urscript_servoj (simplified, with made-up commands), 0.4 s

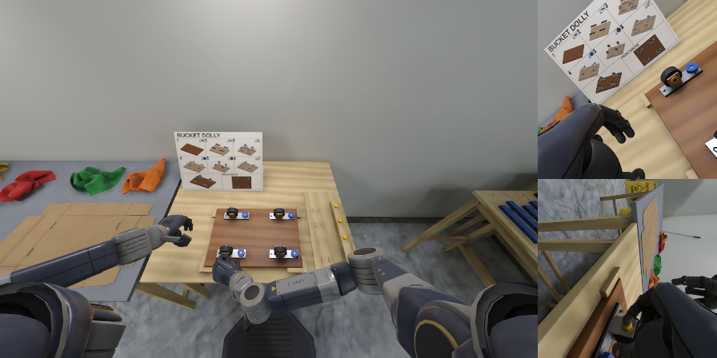R joints 10 31 -115 89 -29 -54 21, 313 145 63, 72 -1 -69, 1 100 0, 16, tips 15 25 124, 16 67 126, 7 44 74, -10 41 66, -21 39 59. L joints 87 81 -130 118 19 -39 70, 381 302 138, 0 0 -100, -100 0 0, 42, tips 15 -18 124, 24 -75 125, 6 -76 125, -10 -40 66, -21 -40 59. Torso joints 699. Base. Head 0 49. Camera 109 2 758, 66 0 -75, 0 -100 0
right: servoj([0.1826, 0.5444, -1.9995, 1.5620, -0.5039, -0.9431, 0.3660])
right: rq_move(214)
right: set_thumb([0.015, 0.025, 0.124])
right: set_index([0.016, 0.067, 0.126])
right: set_middle([0.007, 0.044, 0.074])
right: set_ring([-0.010, 0.041, 0.066])
right: set_little([-0.021, 0.039, 0.059])
left: servoj([1.5167, 1.4079, -2.2775, 2.0536, 0.3294, -0.6749, 1.2257])
left: rq_move(143)
left: set_thumb([0.015, -0.018, 0.124])
left: set_index([0.024, -0.075, 0.125])
left: set_middle([0.006, -0.076, 0.125])
left: set_ring([-0.010, -0.040, 0.066])
left: set_little([-0.021, -0.040, 0.059])
set_torso([0.699])
set_base([0.000, 0.000, 0.0000])
set_head([0.0017, 0.8503])

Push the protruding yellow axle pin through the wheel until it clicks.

right: servoj([0.1722, 0.5084, -2.0085, 1.5676, -0.5439, -0.9875, 0.3756])
right: rq_move(210)
right: set_index([0.014, 0.070, 0.125])
right: set_little([-0.021, 0.040, 0.059])
left: servoj([1.5195, 1.4080, -2.2784, 2.0559, 0.3273, -0.6749, 1.2258])
set_base([0.000, 0.000, -0.0003])
set_head([0.0000, 0.8489])
